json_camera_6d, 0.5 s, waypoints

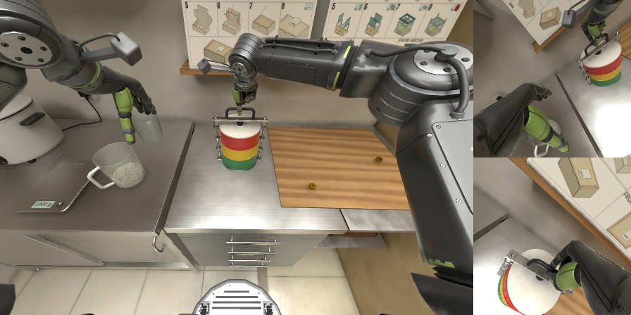R 11 -163 574, 0 70 72, 3 -72 70, 0, tips 16 41 123, 17 51 123, 7 43 70, -10 40 62, -22 40 56. L -224 -82 388, 0 69 72, 0 72 -69, 96, tips 15 12 123, 21 -106 124, 4 -106 125, -13 -107 122, -28 -104 102. Base. Head 0 46. Camera 540, 1 -69 -72
{"right": {"position": [0.011, -0.163, 0.574], "rotation": [-1.000, -0.019, 0.025, 0.031, -0.718, 0.695], "gripper": 0.000, "thumb": [0.016, 0.041, 0.123], "index": [0.017, 0.051, 0.123], "middle": [0.007, 0.043, 0.070], "ring": [-0.010, 0.040, 0.062], "little": [-0.022, 0.040, 0.056]}, "left": {"position": [-0.224, -0.082, 0.388], "rotation": [1.000, 0.003, 0.004, 0.000, 0.720, -0.694], "gripper": 0.096, "thumb": [0.015, 0.012, 0.123], "index": [0.021, -0.106, 0.124], "middle": [0.004, -0.106, 0.125], "ring": [-0.013, -0.107, 0.122], "little": [-0.028, -0.104, 0.102]}, "base": [0.000, 0.000, 0.000], "head": [0.000, 0.800]}

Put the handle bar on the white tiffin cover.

{"right": {"position": [0.011, -0.163, 0.574], "rotation": [-1.000, -0.019, 0.025, 0.031, -0.718, 0.695], "gripper": 0.016, "thumb": [0.015, 0.024, 0.124], "index": [0.016, 0.069, 0.126], "middle": [0.007, 0.043, 0.073], "ring": [-0.010, 0.040, 0.065], "little": [-0.022, 0.039, 0.059]}, "left": {"position": [-0.224, -0.082, 0.388], "rotation": [1.000, 0.003, 0.005, 0.001, 0.720, -0.694], "gripper": 0.096, "thumb": [0.015, 0.012, 0.123], "index": [0.021, -0.106, 0.124], "middle": [0.004, -0.106, 0.125], "ring": [-0.013, -0.107, 0.122], "little": [-0.028, -0.104, 0.102]}, "base": [0.000, 0.000, 0.000], "head": [0.001, 0.800]}
